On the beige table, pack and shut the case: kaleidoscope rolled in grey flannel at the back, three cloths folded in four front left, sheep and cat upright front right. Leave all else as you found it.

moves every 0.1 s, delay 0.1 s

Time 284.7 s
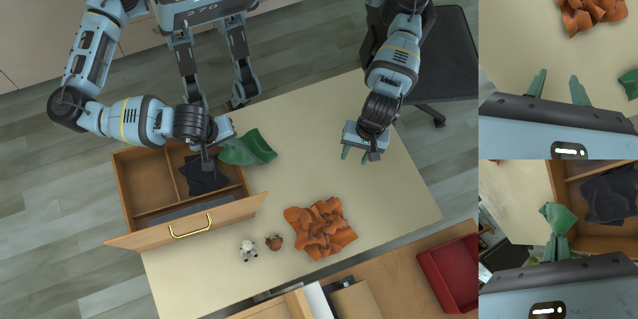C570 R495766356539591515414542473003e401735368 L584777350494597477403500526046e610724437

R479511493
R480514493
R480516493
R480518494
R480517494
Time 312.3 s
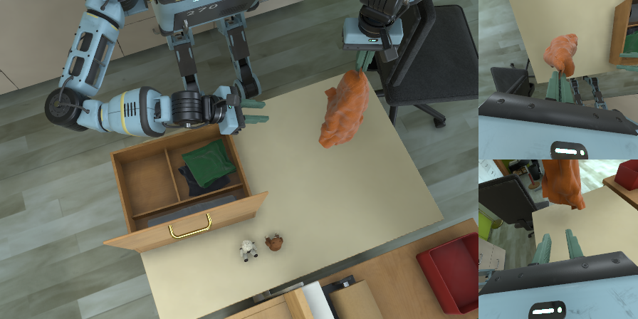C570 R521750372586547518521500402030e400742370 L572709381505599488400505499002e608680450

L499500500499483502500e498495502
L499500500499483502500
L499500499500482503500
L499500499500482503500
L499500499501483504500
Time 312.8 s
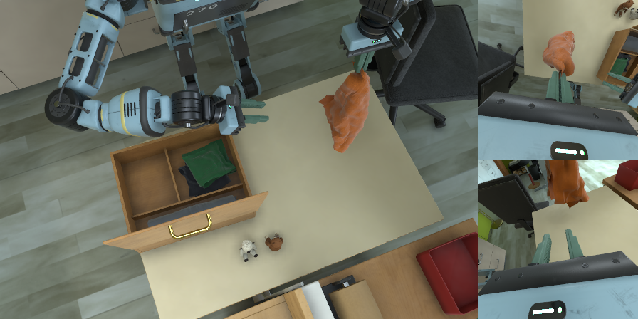C570 R521750372586547518521500402030e400743370 L572709381504599489406500466002e607679450

L499499500502483505500
L499500500503483506500
L499500499502484506500e499498500
L499499499502484506500
L499499499503483506500
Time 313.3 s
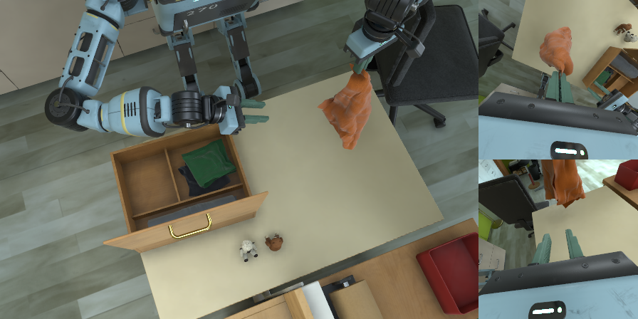C570 R521750372586547518521500402030e400742370 L571708380496600494422493438002e606678449

L499500499503483506500
L499500499502483506500
L500499499502483505500
L499500499503484506500
L498500499502485508500e502500503
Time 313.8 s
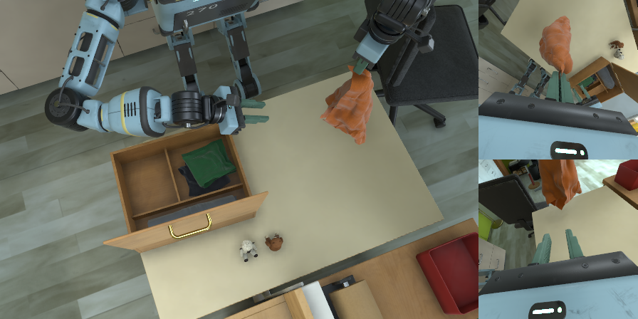C570 R521750372586547518521500402030e400742370 L571708380486599496447489416002e607679449

L498500499502485510500
L498499500501485510500
L498500499501485511500
L499500499501486511500
L499500499502486511500
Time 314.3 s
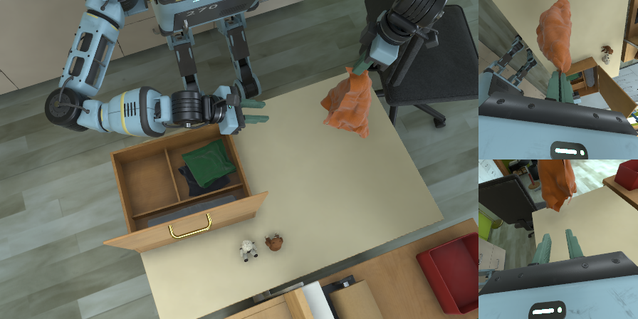C570 R521750372586547518521500402030e400743370 L570708379468595492475484404002e610682453

L499500499502486511500
L499500499501486511500
L499500500501486511500
L500500500502486510500
L500499499501489508500
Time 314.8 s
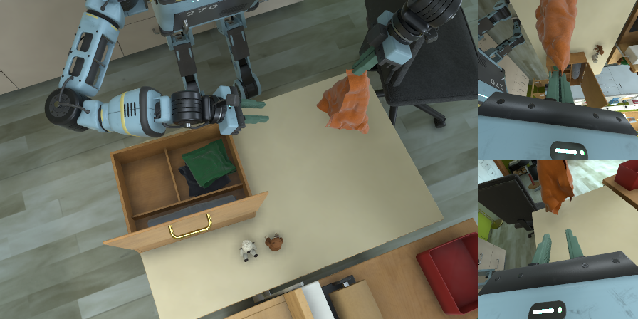C570 R521750372586547518521500402030e400743370 L570708379452587485505485401002e615686457

L500500499501492506500e506508504
hold
L500500500500499501500
hold
hold
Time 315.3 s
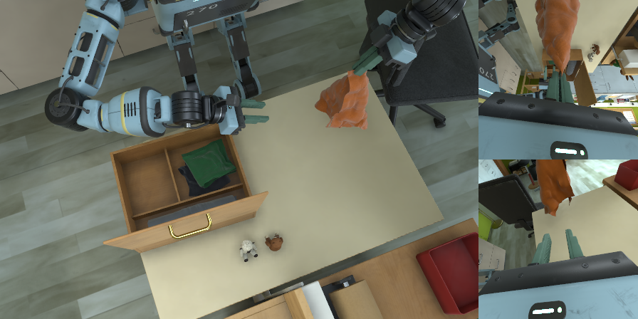C570 R521750372586547518521501402030e400742370 L570708379449584482514487402002e617688459

hold
hold
hold
hold
hold
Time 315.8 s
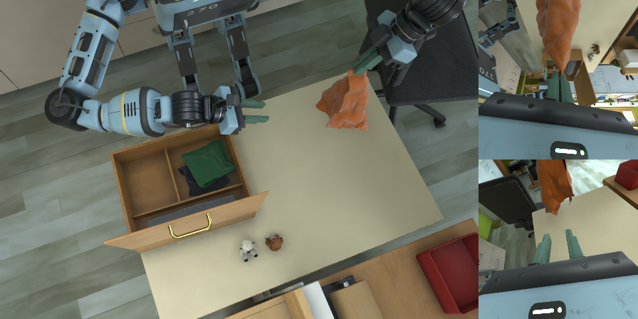C570 R521750372586547518521501402030e400742370 L570708379449584482513487402002e617688459

hold
hold
hold
hold
hold
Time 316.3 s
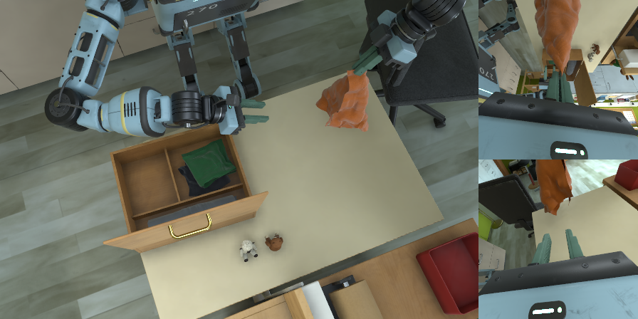C570 R521750372586547518521500402030e400742370 L570708379449584482513487402002e617688459

hold
hold
hold
hold
hold
R506500498500500498500 L500498500
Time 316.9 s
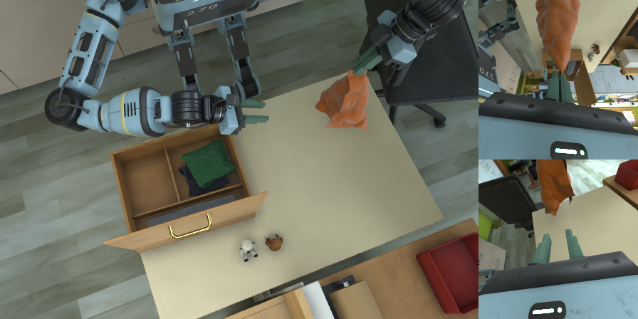C570 R521750372586547518521500402030e400742370 L570708379449584482513487402002e617688459

R512500496500501496500 L500495500
R519501493501502495500 L500492499
R524502491501502494497 L500490499
R527502493501502493500 L500490500
R527502494501503492500 L500490500
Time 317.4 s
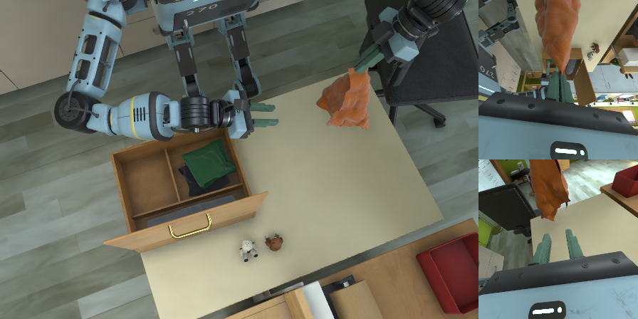C570 R531750369591539517518500402027e409748369 L569704379449584482513487402002e616687458

R526502495501503493500e519509499 L500491500
R526503496501502493500e519509499 L500492500
R526503497501502494500 L500492500
R526505498501502495500 L500492500
R526504500500502496500 L500492500
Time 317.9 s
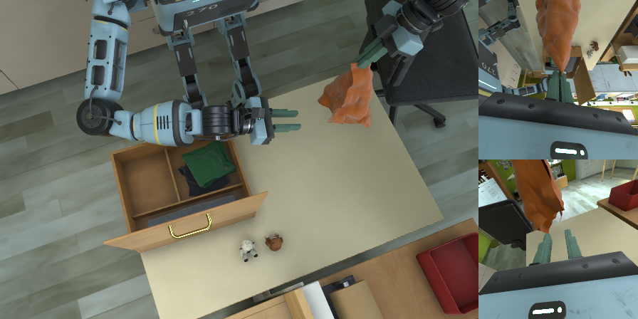C570 R546752367595527514514500401027e420753369 L570699379449584482513487402002e614685457

R524505501500501497500 L500494500
R520505501500501498500 L500495500
R514504501 L500497500
R507502501
hold
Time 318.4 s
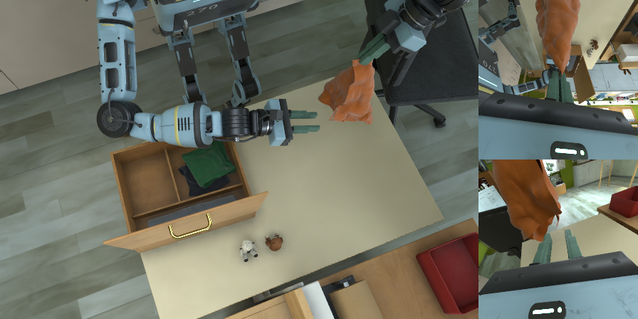C570 R556754367597523512513500401027e429756370 L570697379449584482513487402002e614684456

R500500499
R500500499500500499500
R500500500
hold
R501500500
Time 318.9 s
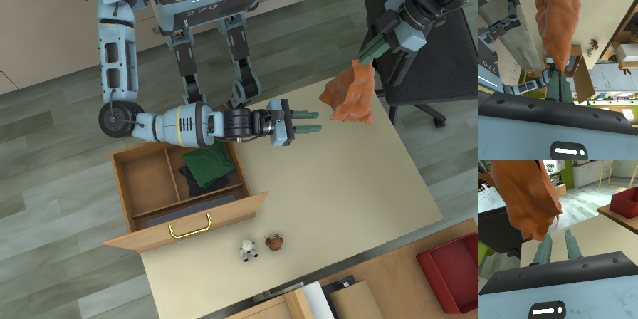C570 R557754367597522512512500401027e429756370 L570697379449584482513487402002e614684456

R505501501
R511501503
R516501503
R518501503
R518501502
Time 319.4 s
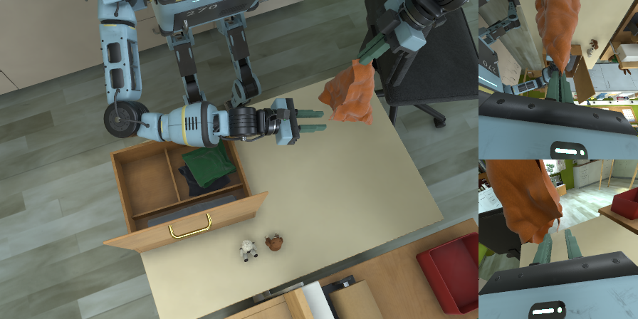C570 R562755368597522512513500401027e435756370 L570697379449584482513487402002e614684456

R517500502
R515499502
R512499502
R507500501
hold
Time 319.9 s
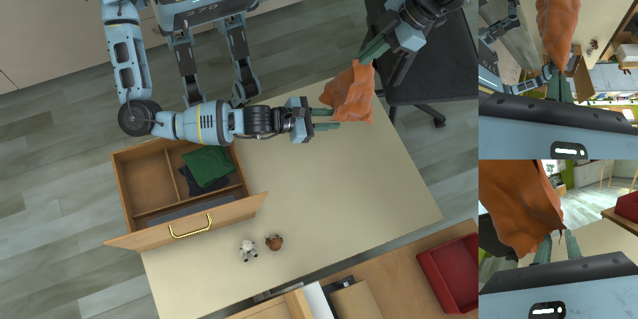C570 R570755370597522512513500401027e442756371 L570697379449584482513487402002e614684456

hold
hold
hold
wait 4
R500499500500500500487
R500499499500500500473
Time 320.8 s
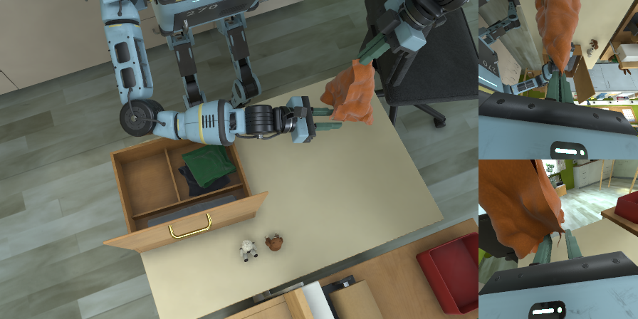C570 R570755370597522512512500401027e442756371 L570697379449584482513487402002e614684456

R500498499
hold
hold
hold
hold
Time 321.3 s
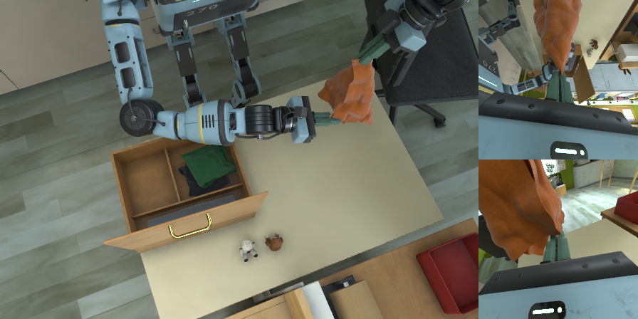C570 R570754369597522512512500401002e442756371 L570697379449584482513487402002e614684456

hold
hold
hold
hold
hold
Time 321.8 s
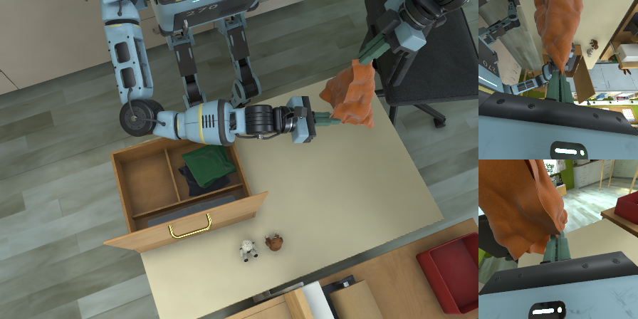C570 R570754369597522512512500401002e442756371 L570697379449584482513487402002e614684456

hold
hold
hold
hold
hold
R496499498500500503500e497491496 L502499501500499500500
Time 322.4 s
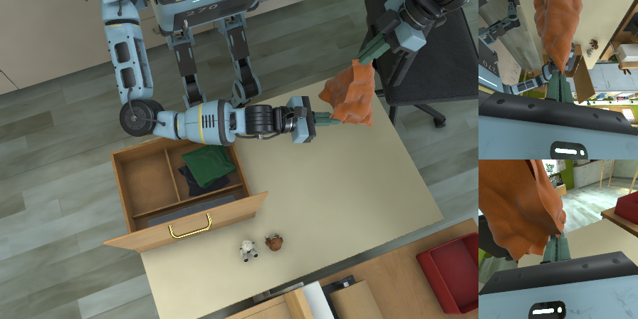C570 R570754369597522512512500401002e442756371 L570697379449584482513487402002e614684456

R492497496499499506500 L504498502
R487496495498498508500 L506498503501498500500
R483495494498498510500 L508500503502498500500
R481493493498498511500 L508500504501498500500
R481493494497498511500 L508501504501498500500
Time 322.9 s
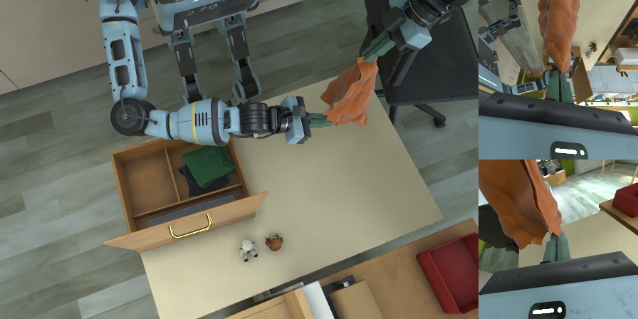C570 R562752366592537514515499401002e438746367 L573696380449584481516488402002e615684458

R482493495497498511500 L507502504502498500500
R482493495498498511500 L507504504502498501500
R482492496498498511500 L507505505501498501500
R482491497497498512500 L506506505501497500500
R483491498497498512500 L505507505
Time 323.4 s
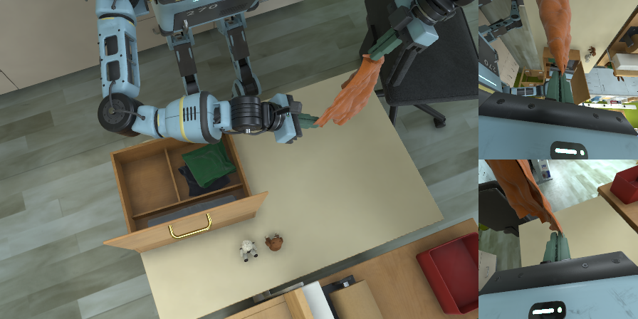C570 R552747364581557514519497402002e434735364 L577698383450584481521491403002e617686461

R483491498497498511500 L505507505501498500500
R483491498498497511500 L505509505502498500500
R483491498498497511500e499475497 L505510505502498500500
R484491499497498511500e500476498 L504511505502498501500e504503509
R484490501497498512500 L503512506501498501500e505503509
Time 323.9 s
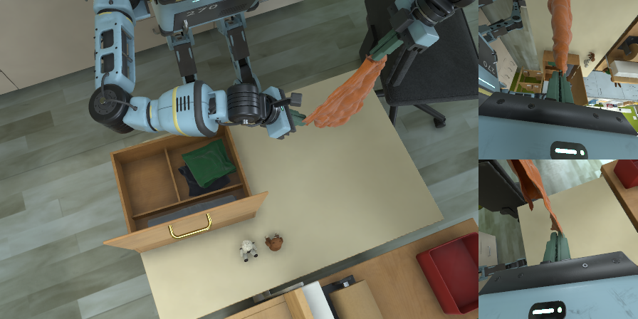C570 R543742362567573514524497403002e433723362 L579704385450585482525494403002e619689465

R485489502497498512500 L502511506501498500500
R486491502497498511500 L502514505502498500500
R485491503498498511500 L501515505502498500500
R486490503498498511500 L500515505501498500500
R487490504497498512500 L499515506501498500500
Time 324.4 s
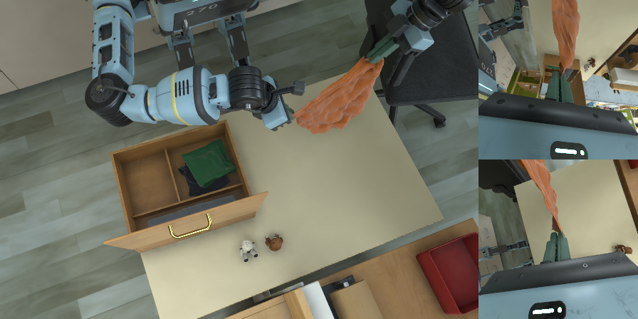C570 R535736364550586512528497404002e435713363 L579711388450585482528496404002e622692469

R487490505497498512500 L499516506501498500500
R488490506497498511500 L498517506501498500500
R488490506498498511500 L497518506502498500500
R489491506498498511500 L496519506502498500500
R490492507497498511500 L495518505501498500500
